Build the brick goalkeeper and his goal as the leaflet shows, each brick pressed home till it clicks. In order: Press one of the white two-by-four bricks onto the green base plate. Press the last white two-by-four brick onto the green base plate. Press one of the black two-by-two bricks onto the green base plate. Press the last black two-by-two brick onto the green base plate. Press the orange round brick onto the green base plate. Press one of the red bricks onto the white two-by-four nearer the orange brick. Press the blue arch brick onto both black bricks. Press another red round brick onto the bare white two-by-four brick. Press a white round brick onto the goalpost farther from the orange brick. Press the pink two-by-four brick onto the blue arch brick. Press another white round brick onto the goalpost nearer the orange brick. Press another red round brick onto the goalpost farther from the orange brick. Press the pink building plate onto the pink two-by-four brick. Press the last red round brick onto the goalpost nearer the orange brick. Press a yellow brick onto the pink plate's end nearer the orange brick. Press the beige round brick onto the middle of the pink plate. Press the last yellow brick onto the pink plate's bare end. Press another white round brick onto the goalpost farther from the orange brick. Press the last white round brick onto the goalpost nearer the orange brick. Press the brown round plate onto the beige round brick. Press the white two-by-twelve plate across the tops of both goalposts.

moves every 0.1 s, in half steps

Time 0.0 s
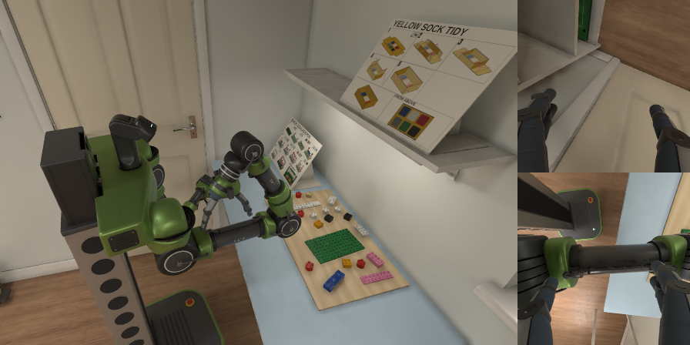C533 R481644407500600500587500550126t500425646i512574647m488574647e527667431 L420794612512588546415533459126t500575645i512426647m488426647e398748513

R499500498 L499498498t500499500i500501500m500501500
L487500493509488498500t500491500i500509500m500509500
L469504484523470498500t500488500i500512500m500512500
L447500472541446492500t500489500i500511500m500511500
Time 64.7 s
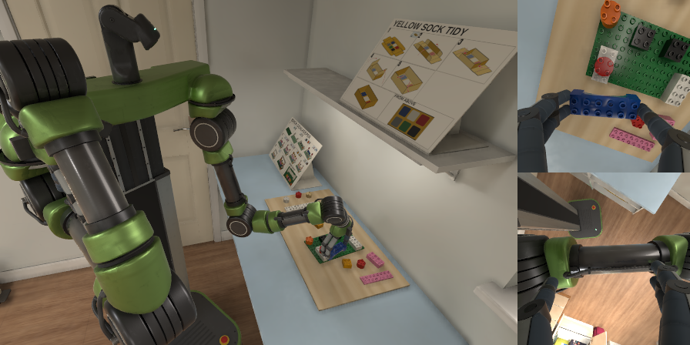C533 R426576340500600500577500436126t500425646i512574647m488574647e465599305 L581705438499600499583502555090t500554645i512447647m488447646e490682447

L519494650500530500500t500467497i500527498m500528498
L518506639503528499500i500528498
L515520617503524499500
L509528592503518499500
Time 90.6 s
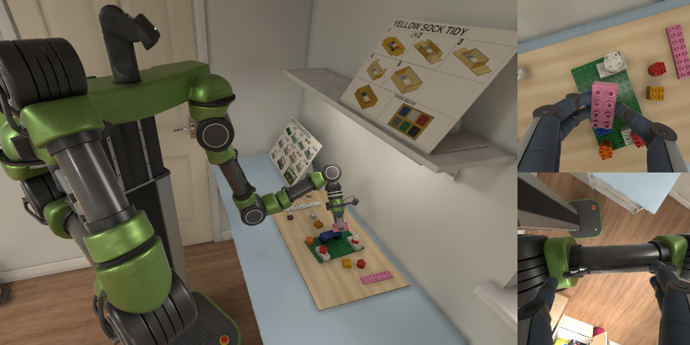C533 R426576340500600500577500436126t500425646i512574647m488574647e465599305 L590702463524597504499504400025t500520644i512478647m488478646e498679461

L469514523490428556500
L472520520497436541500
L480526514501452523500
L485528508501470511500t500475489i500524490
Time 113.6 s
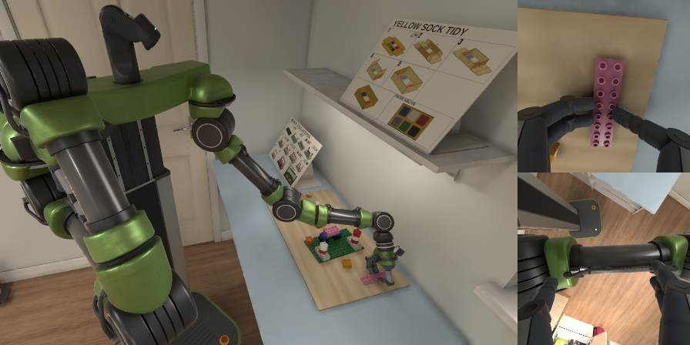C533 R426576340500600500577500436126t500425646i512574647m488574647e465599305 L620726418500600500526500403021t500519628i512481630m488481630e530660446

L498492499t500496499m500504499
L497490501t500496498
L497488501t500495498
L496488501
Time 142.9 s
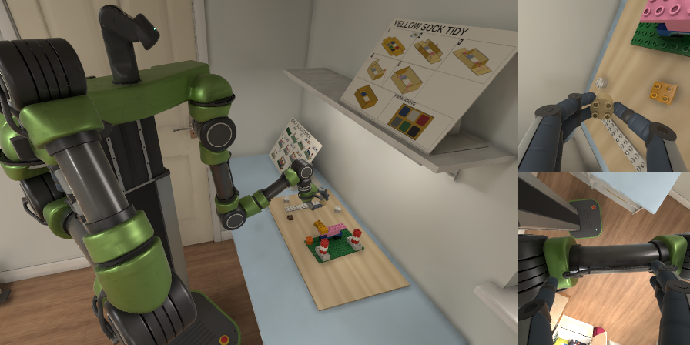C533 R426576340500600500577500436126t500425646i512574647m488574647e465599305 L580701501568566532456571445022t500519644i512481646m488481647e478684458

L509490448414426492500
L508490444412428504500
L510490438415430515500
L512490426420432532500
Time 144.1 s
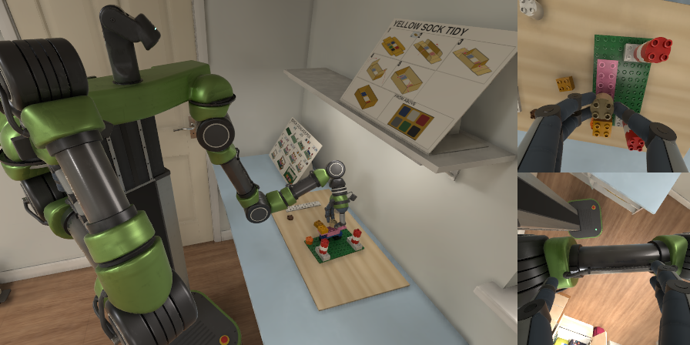C533 R426576340500600500577500436126t500425646i512574647m488574647e465599305 L586701466498600504536505407022t500520644i512481646m488481647e503678462

hold
hold
hold
L498504499500502500500
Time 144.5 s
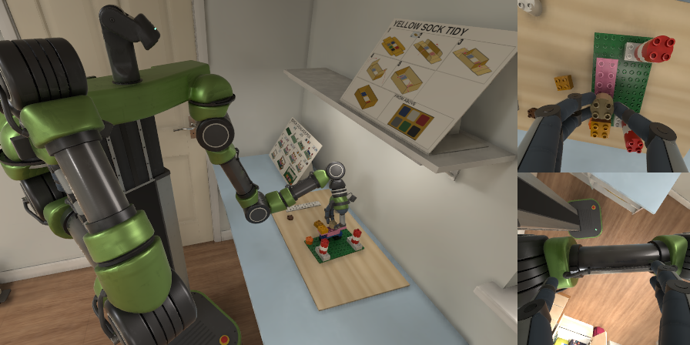C533 R426576340500600500577500436126t500425646i512574647m488574647e465599305 L585702466498600505537505407022t500520644i512481646m488481647e502678462

L500510500499504502500
L498510499
L497508501
L497506501
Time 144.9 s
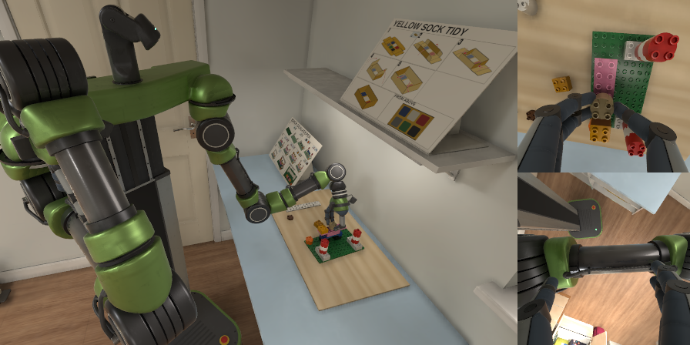C533 R426576340500600500577500436126t500425646i512574647m488574647e465599305 L586704466497600504535505406022t500520644i512481646m488481647e502678462

L497508501
L498512499
L498518499
L497522501
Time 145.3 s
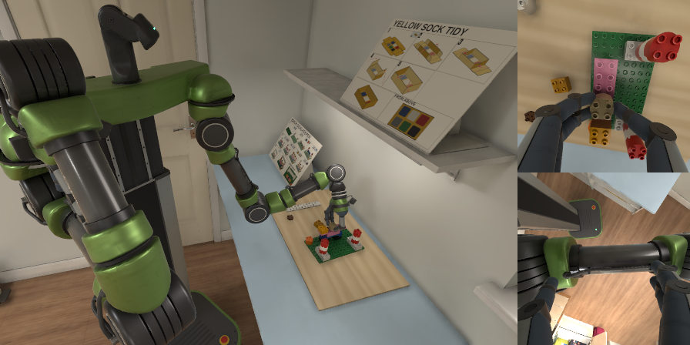C533 R426576340500600500577500436126t500425646i512574647m488574647e465599305 L586705466497600504535505406022t500519644i512481646m488481647e502678462

L497524501
L497520501
Lt500474488i500522491m500522491
L497510501
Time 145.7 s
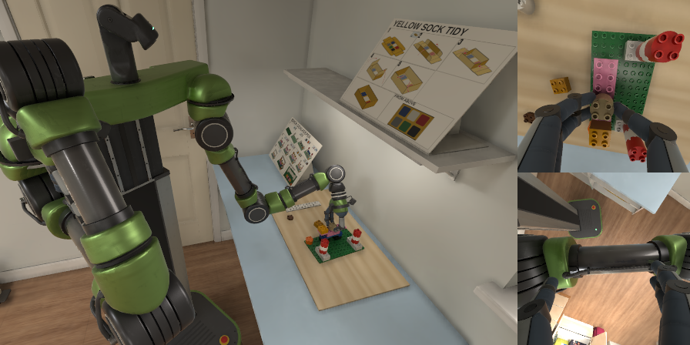C533 R426576340500600500577500436126t500425646i512574647m488574647e465599305 L586706466498600505535505406021t500519644i512481646m488481646e502678462

L497500501
L497498501
hold
hold
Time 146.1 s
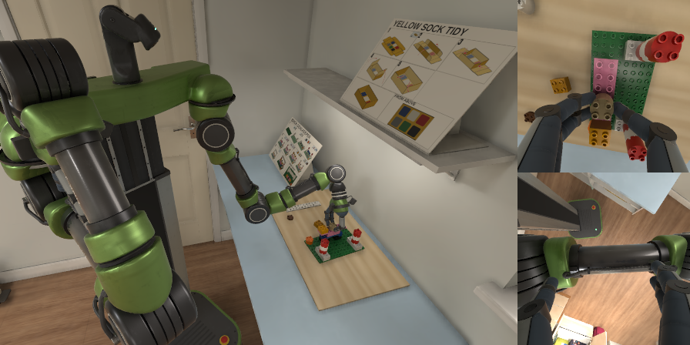C533 R426576340500600500577500436126t500425646i512574647m488574647e465599305 L586705466497600504535505406022t500519644i512481646m488481646e502678462

hold
Lt500480492i500517494m500517494
L497496501t500493498i500506499m500506499
L497490501t500501500i500499500m500499500
L498482499t500502500i500498500m500498500
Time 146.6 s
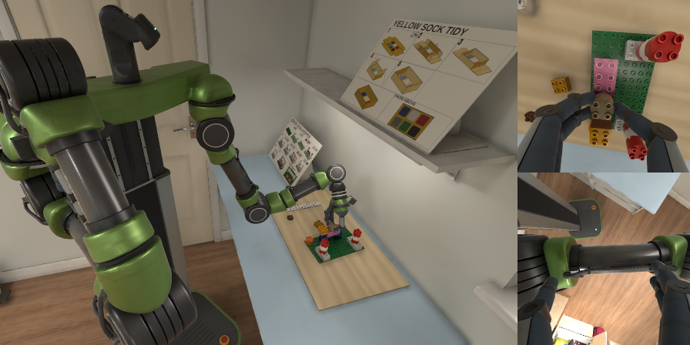C533 R426576340500600500577500436126t500425646i512574647m488574647e465599305 L586705466497600504535505406024t500521644i512480647m488480647e502678462

L498464499t500502499i500497499m500497499
L496448501t500503500i500497500m500496500
L492444512498492493500t500513501i500487500m500487500
L487454527498486489500
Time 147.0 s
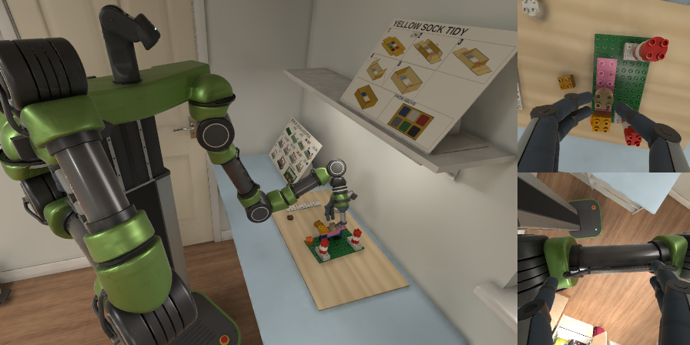C533 R426576340500600500577500436126t500425646i512574647m488574647e465599305 L585698467498600504536505407036t500527645i512474647m488474647e504677462

L475476555495478490500
L467502578496476494500
L460538592496476501500t500502500
L462568593496480505500
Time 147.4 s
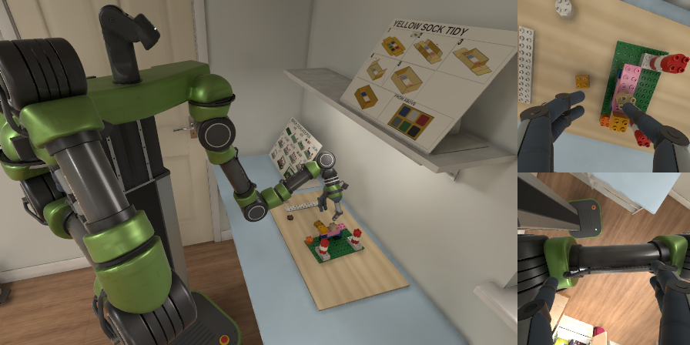C533 R426576340500600500577500436126t500425646i512574647m488574647e465599305 L581697478502600501548500412053t500535645i512465647m488465647e498679465

L469584574496484505500
L479586550499488502500
L487572525
L492554512
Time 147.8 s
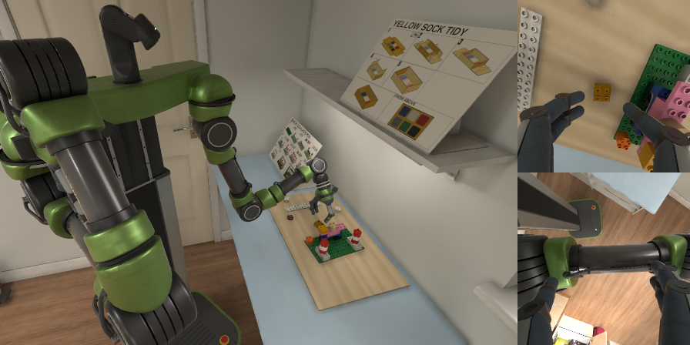C533 R426576340500600500577500436126t500425646i512574647m488574647e465599305 L577712489500600500555500417054t500536645i512465647m488465647e493680466

L497528503
L497512501
hold
hold
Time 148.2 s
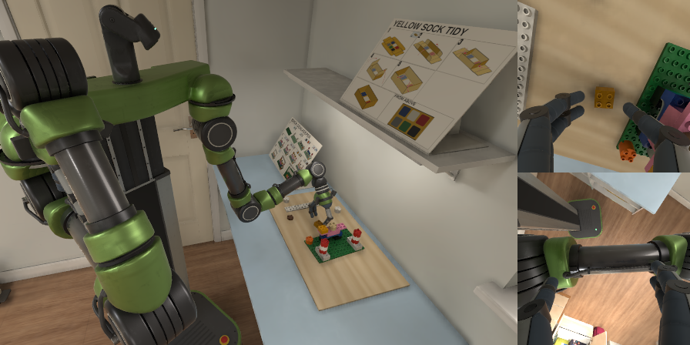C533 R426576340500600500577500436126t500425646i512574647m488574647e465599305 L577716489500600500555500417054t500536645i512465647m488465647e492681466

hold
L498512499t500496500i500504500m500504500
L499526497t500495500i500505500m500505500
L499534497i500505500m500505500
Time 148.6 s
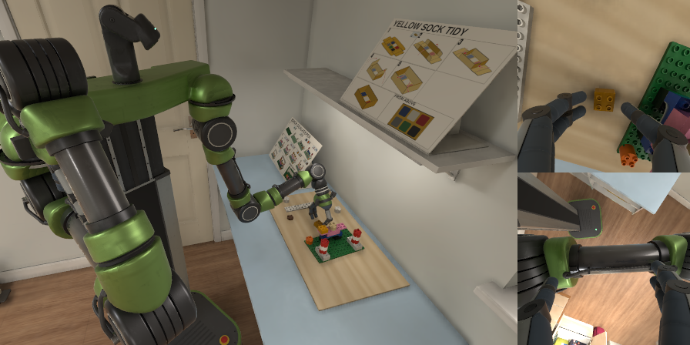C533 R426576340500600500577500436126t500425646i512574647m488574647e465599305 L577718489500600500555500417048t500533645i512468647m488468647e492681466

L498530499t500495500i500505500m500505500
L498518499t500496500i500505500m500505500
Lt500496500i500505500m500505500
Lt500496500i500505500m500505500
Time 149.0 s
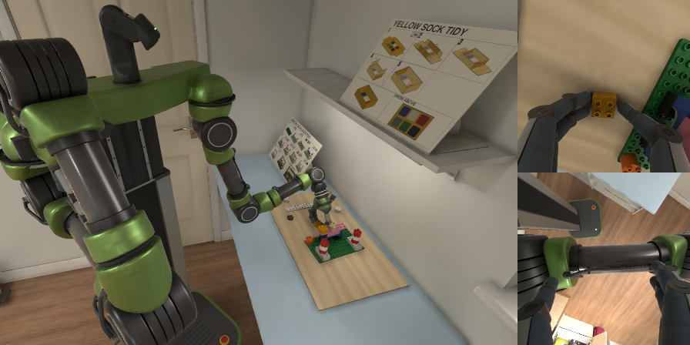C533 R426576340500600500577500436126t500425646i512574647m488574647e465599305 L577722489500600500555500417038t500528645i512473647m488473647e491681465

Lt500496500i500505500m500505500
Lt500496500i500505500m500505500
L498494499t500496500i500505500m500505500
L498470499t500501500i500505500m500506500
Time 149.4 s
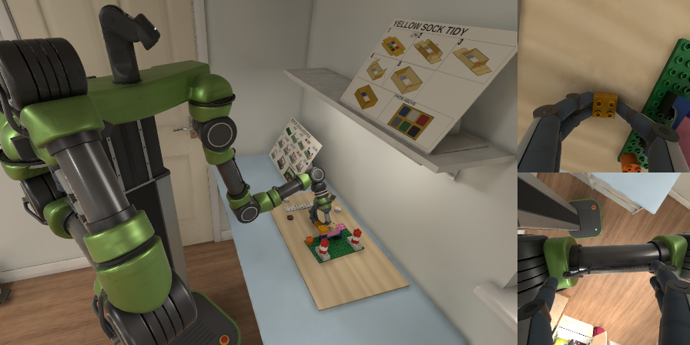C533 R426576340500600500577500436126t500425646i512574647m488574647e465599305 L577722489500600500555500417029t500525645i512478647m488478647e491681465

L504440495t500491497i500507497m500508497
L522404478500506500500t500479492i500515494m500515494
L544384458502514501500t500470486i500520491m500520491
L565388438503522503500t500472488
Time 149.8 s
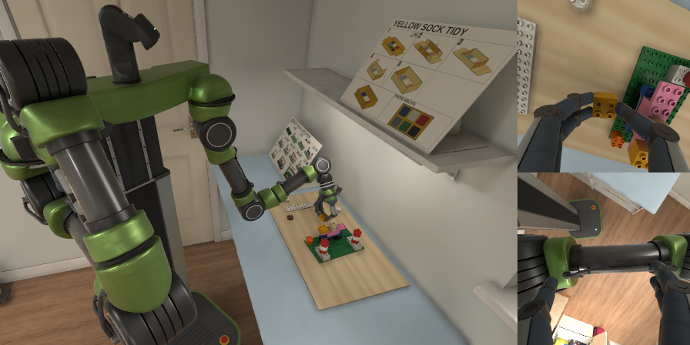C533 R426576340500600500577500436126t500425646i512574647m488574647e465599305 L582706484500600501551501414025t500522644i512480646m488480646e496679467

L578410425505526504500i500521492m500521491
L577448427505524504500t500474489
L565484438504520501500
L541514459502514501500
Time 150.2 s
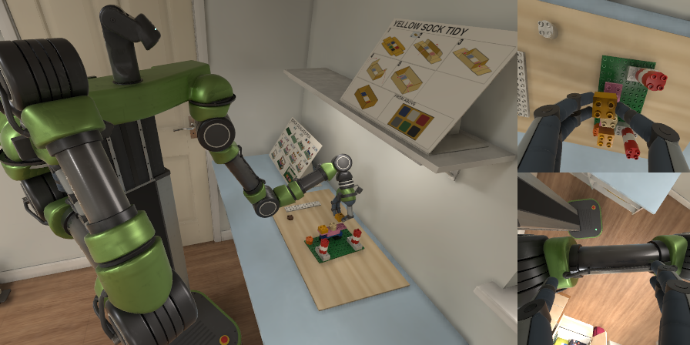C533 R427576340500600500577500436126t500425646i512574647m488574647e465599305 L595698472498600504539505408025t500522644i512480646m488480646e511673466

L520528477
L504524493
hold
hold
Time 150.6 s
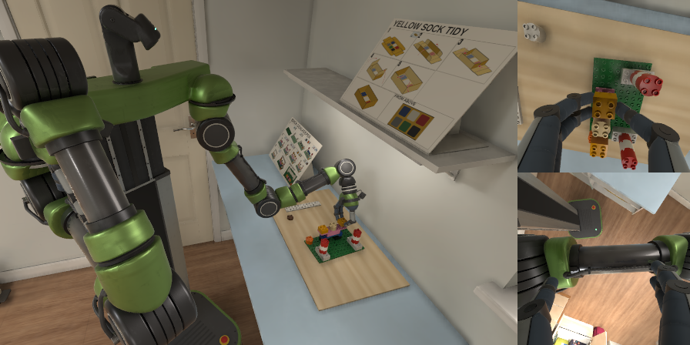C533 R426576340500600500577500436126t500425646i512574647m488574647e465599305 L597702471498600504537505407025t500522644i512480646m488480646e512673465

hold
hold
L497504501498500499500
L497508503496502499500
L497510503
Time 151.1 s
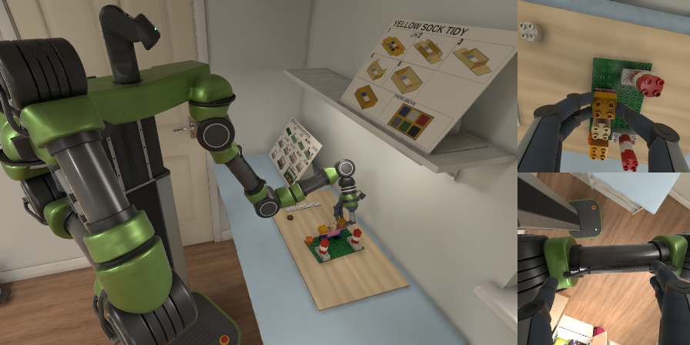C533 R426576340500600500577500436126t500425646i512574647m488574647e465599305 L597703471498600503536503407025t500522644i512480646m488480646e511673465

L497508501
L498506499
L498508499
L498510499
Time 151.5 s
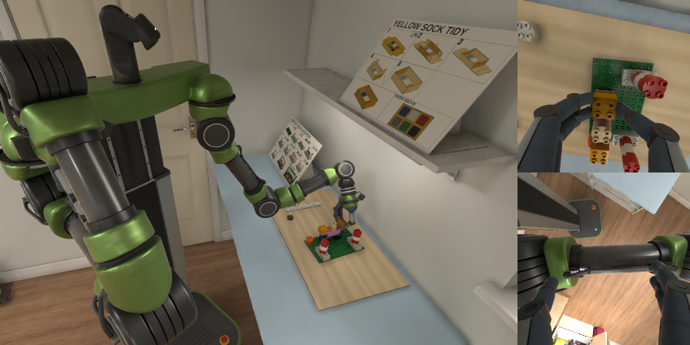C533 R426576340500600500577500436126t500425646i512574647m488574647e465599305 L597704471499600503536503407025t500522644i512480646m488480646e511673465

L497514501
L497516501
L497518501
L498516499
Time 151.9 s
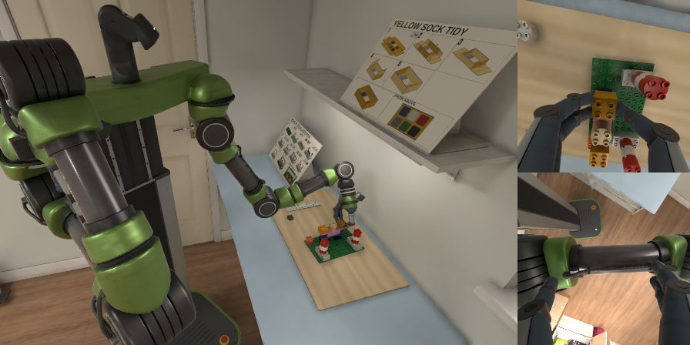C533 R426576340500600500577500436126t500425646i512574647m488574647e465599305 L597705471499600503536503407025t500522644i512480646m488480646e511673465

L497512501
L497506501
L497500501
L497498501
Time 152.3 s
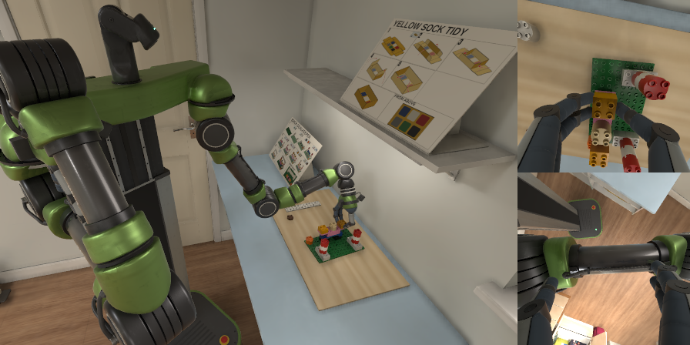C533 R426576340500600500577500436126t500425646i512574647m488574647e465599305 L597705471499600503536503407025t500522644i512480646m488480646e511673465

hold
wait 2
Lt500487496i500511497m500511497
L498496499t500499500i500501500m500501500
L498490499t500501500i500499500m500499500
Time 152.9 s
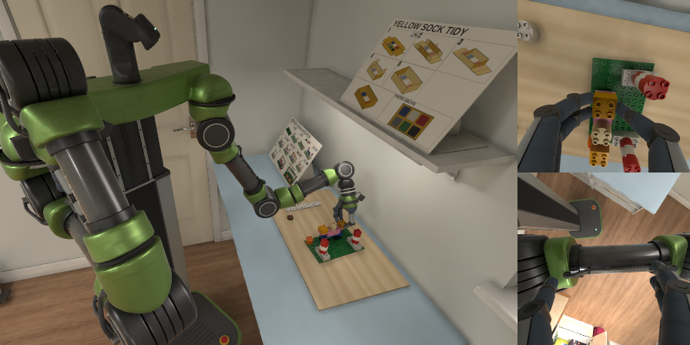C533 R426576340500600500577500436126t500425646i512574647m488574647e465599305 L597705471499600503536503407027t500523644i512479646m488479646e511673465

L498482499t500502500i500497500m500497500
L497466501t500503500i500497500m500497500
L497452503t500508500i500490500m500491500
L500450519500496500500t500511501i500489500m500489500
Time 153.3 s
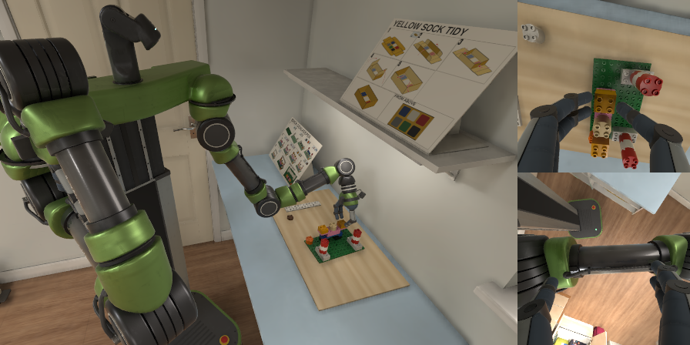C533 R426576340500600500577500436126t500425646i512574647m488574647e465599305 L597700471499600503536503407036t500528644i512474647m488475647e512673465

L506458540500492500500t500508501i500491500
L512478576498486499500m500495500
L519498606498480499500
L523520630498476499500
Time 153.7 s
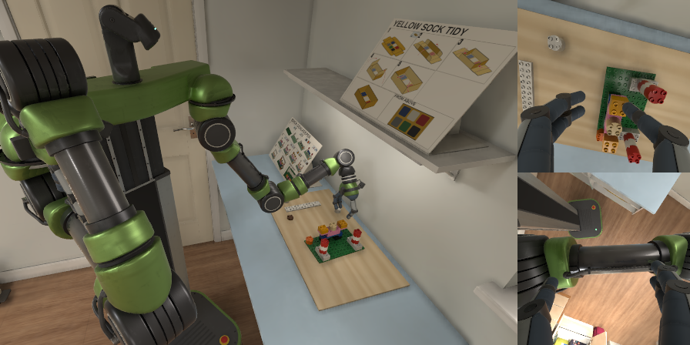C533 R426576340500600500577500436126t500425646i512574647m488574647e465599305 L598696480499600502541502409052t500535645i512466647m488466647e516670471

L525536637499476497500m500499500
L522550634499476497500
L520560621499478497500
L515564598499482497500
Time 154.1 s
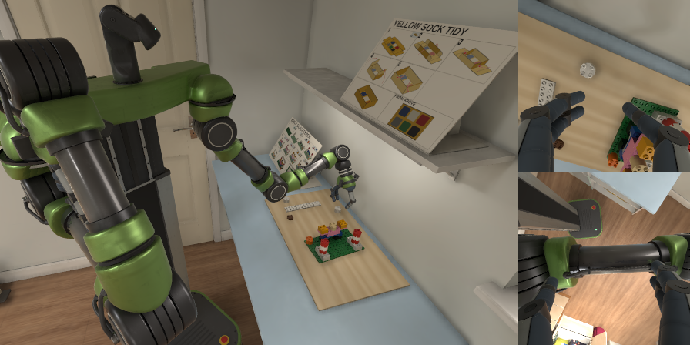C533 R426576340500600500577500436126t500425646i512574647m488574647e464599305 L603704505499600500555501417053t500535645i512466647m488465647e519664481

L511564573501486496500
L506556544
L501546522
L499526508
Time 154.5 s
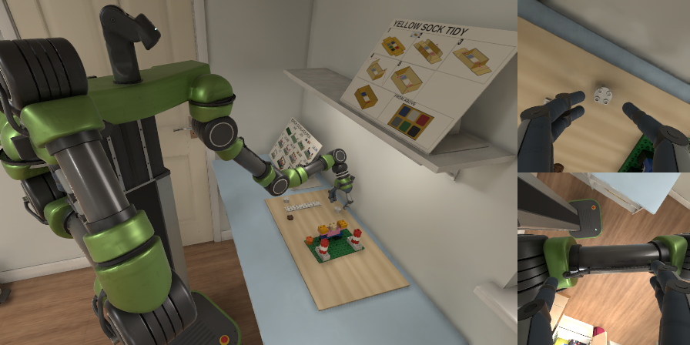C533 R426576340500600500577500436126t500425646i512574647m488574647e464599305 L605714515500600500560500420053t500535645i512466647m488465647e520662485

hold
hold
L498498499
hold
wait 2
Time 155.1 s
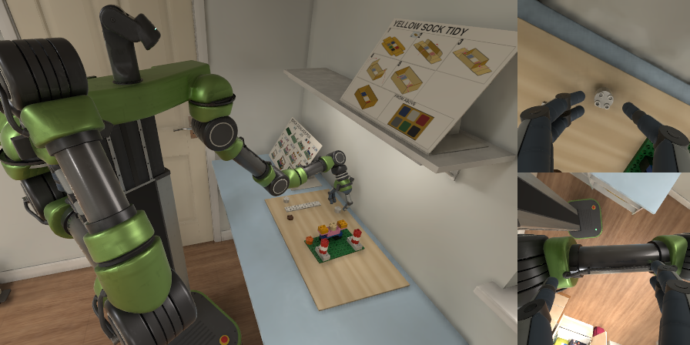C533 R426576340500600500577500436126t500425646i512574647m488574647e464599305 L605716516500600500560500420053t500535645i512466647m488465647e520662485

L498512499t500495500i500505500m500505500
L498526499
L498534499t500495500i500505500m500505500
L498530499t500495500i500505500m500505500
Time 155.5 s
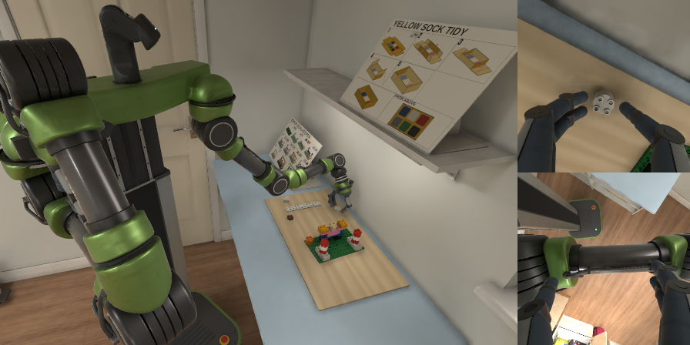C533 R426576340500600500577500436126t500425646i512574647m488574647e464599305 L606721516500600500560500420043t500530646i512470647m488470647e520662485

L498518499t500495500i500505500m500505500
Lt500495500i500505500m500505500
Lt500495500i500505500m500505500
Lt500495500i500505500m500505500
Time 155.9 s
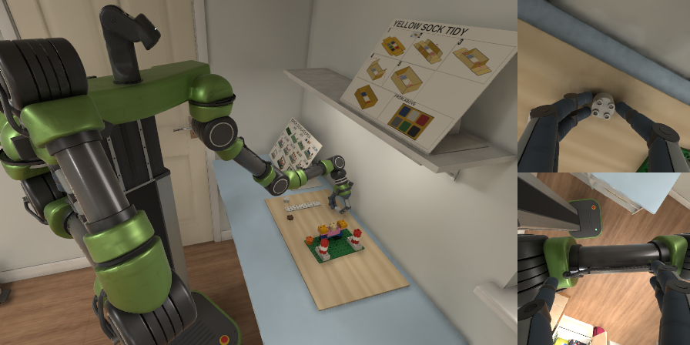C533 R426576340500600500577500436126t500425646i512574647m488574647e464599305 L606722516500600500560500420031t500524645i512476647m488476647e520662485

Lt500495500i500505500m500505500
L498494499t500495500i500505500m500505500
L497472497t500500499i500501500m500505500
L495446490t500490496i500508497m500508497
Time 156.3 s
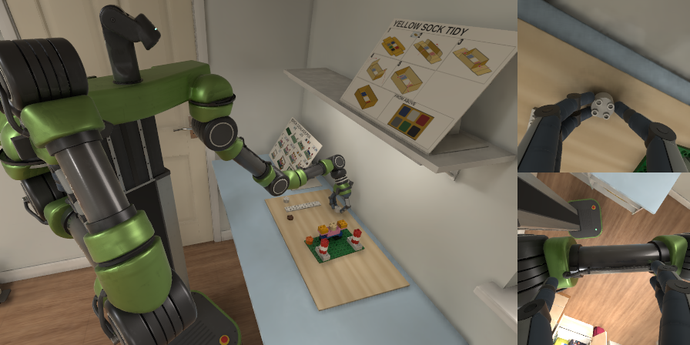C533 R426576340500600500577500436126t500425646i512574647m488574647e464599305 L606720516500600500561500420026t500522645i512479647m488480647e520662485

L492420461t500479491i500516494m500515494
L490408429499500502500t500471486i500522491m500521491
L488410391501500503500t500473487
L490420368501502503500
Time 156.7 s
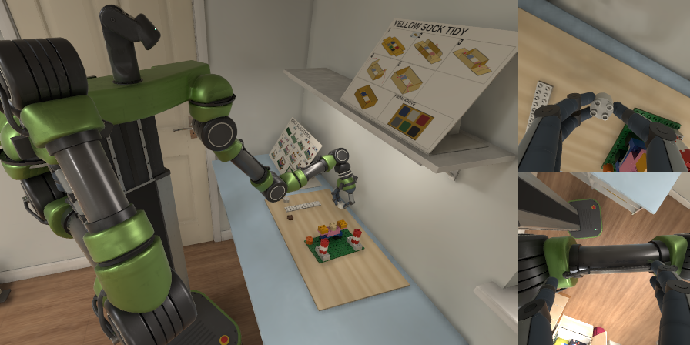C533 R426576340500600500577500436126t500425646i512574647m488574647e464599305 L605707505500600501561501420022t500519644i512480646m488480646e518665480

L496438349503502503500t500475488
L504450345
L514464346501502503500
L521474357501502503500
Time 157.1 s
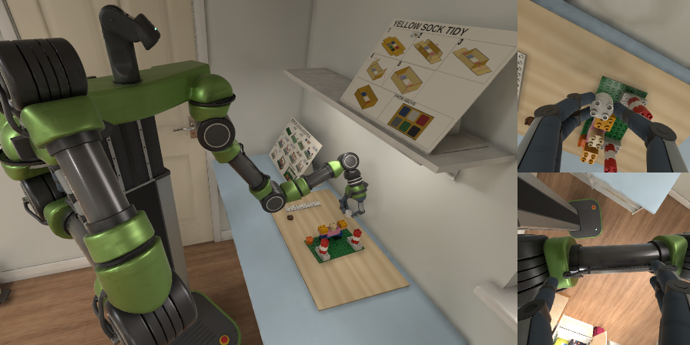C533 R426576340500600500577500436126t500425646i512574647m488574647e465599305 L605698479499600503560503420022t500519644i512480646m488480646e517669468

L525486377
L523494402502500501500
L515506436
L508516465500500500500
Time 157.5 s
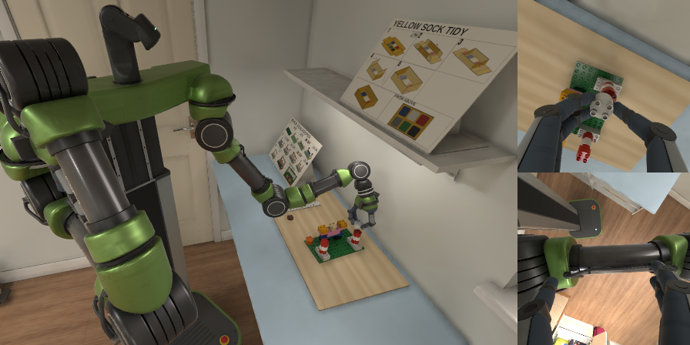C533 R426576340500600500577500436126t500425646i512574647m488574647e465599305 L610697460497600504559505420022t500519644i512480646m488480646e520669461

L503514486
L499508496
hold
hold
hold
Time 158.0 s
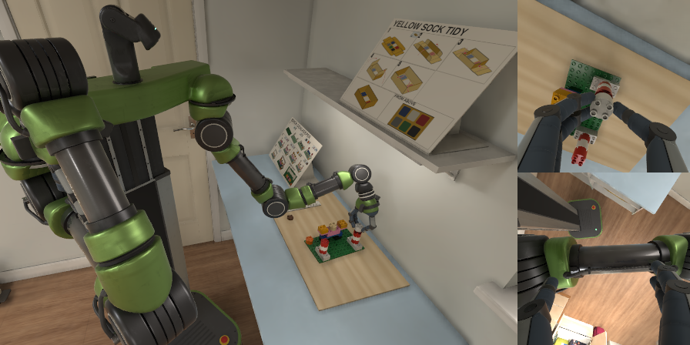C533 R426576340500600500577500436126t500425646i512574647m488574647e465599305 L610699458497600504559505419022t500519644i512480646m488480646e520669460

L498504499500500500500
L498508499499500502500
L498510499t500476489i500522491m500522491
L498508499
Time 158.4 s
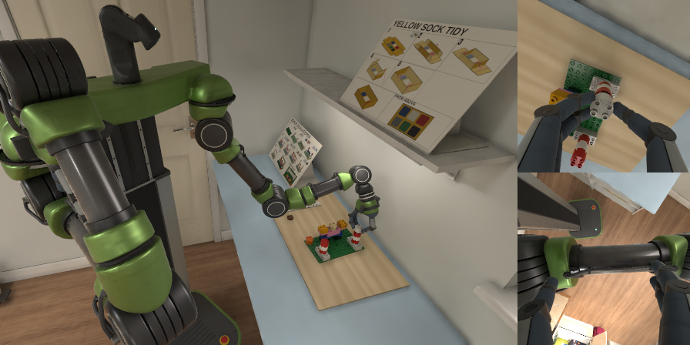C533 R426576340500600500577500436126t500425646i512574647m488574647e465599305 L610700458496600503559505419022t500519644i512480646m488480646e520669460

L498508499
L498508499
L496512499
L496516499
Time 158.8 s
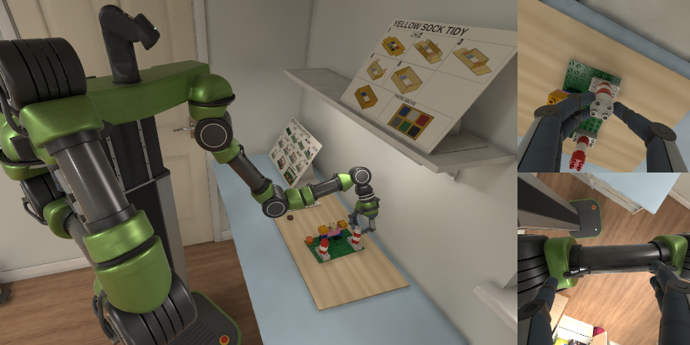C533 R426576340500600500577500436126t500425646i512574647m488574647e465599305 L610701458497600503559505419022t500519644i512480646m488480646e519669460

L498522499
L497524501
L497520501
hold
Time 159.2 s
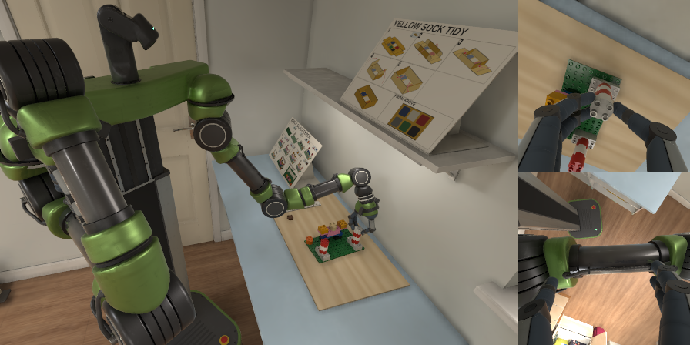C533 R426576340500600500577500436126t500425646i512574647m488574647e465599305 L610702458497600504559505419021t500519644i512480646m488480646e519669460

L497510501t500475488i500521492m500521492
L497500501
L496498501
hold
